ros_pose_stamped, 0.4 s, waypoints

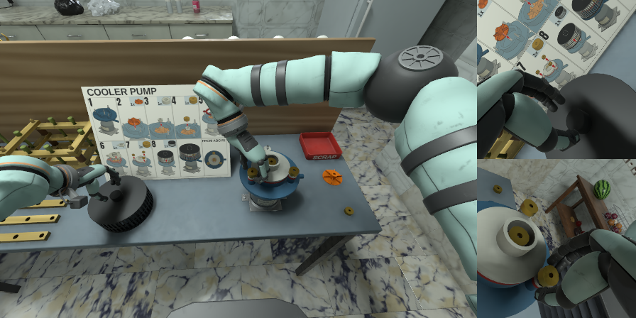R 430 -48 180, 0 0 -100, -76 -65 0, 31, tips 12 17 105, 20 61 105, 5 61 105. L 440 331 102, 0 0 -100, -99 17 0, 36, tips 13 -15 104, 20 -63 105, 5 -63 105. Base. Head -2 41. Camera 149 -1 552, 65 -3 -76, -4 -100 1
right_pose: {position: {x: 0.4302, y: -0.0478, z: 0.1801}, orientation: {x: -0.909, y: 0.417, z: -0.001, w: 0.001}}
right_gripper: {position: 0.0310}
right_thumb: {thumb_x: 0.0123, thumb_y: 0.0172, thumb_z: 0.1046}
right_index: {index_x: 0.0203, index_y: 0.0606, index_z: 0.1050}
right_middle: {middle_x: 0.0054, middle_y: 0.0610, middle_z: 0.1048}
left_pose: {position: {x: 0.4401, y: 0.3310, z: 0.1024}, orientation: {x: 0.644, y: -0.765, z: -0.001, w: 0.001}}
left_gripper: {position: 0.0360}
left_thumb: {thumb_x: 0.0131, thumb_y: -0.0149, thumb_z: 0.1040}
left_index: {index_x: 0.0204, index_y: -0.0634, index_z: 0.1052}
left_middle: {middle_x: 0.0050, middle_y: -0.0634, middle_z: 0.1051}
base: {forward: 0.0000, left: 0.0000, turn_left: 0.000}
head: {pan: -0.041, tilt: 0.717}

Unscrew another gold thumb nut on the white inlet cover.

right_pose: {position: {x: 0.4306, y: -0.0486, z: 0.1798}, orientation: {x: -0.647, y: 0.762, z: 0.000, w: -0.001}}
right_gripper: {position: 0.0274}
right_thumb: {thumb_x: 0.0122, thumb_y: 0.0212, thumb_z: 0.1046}
right_index: {index_x: 0.0203, index_y: 0.0586, index_z: 0.1050}
right_middle: {middle_x: 0.0054, middle_y: 0.0590, middle_z: 0.1048}
left_pose: {position: {x: 0.4401, y: 0.3307, z: 0.1025}, orientation: {x: 0.644, y: -0.765, z: -0.001, w: 0.000}}
left_thumb: {thumb_x: 0.0129, thumb_y: -0.0149, thumb_z: 0.1040}
left_index: {index_x: 0.0203, index_y: -0.0640, index_z: 0.1052}
left_middle: {middle_x: 0.0048, middle_y: -0.0631, middle_z: 0.1049}
base: {forward: 0.0000, left: -0.0001, turn_left: 0.000}
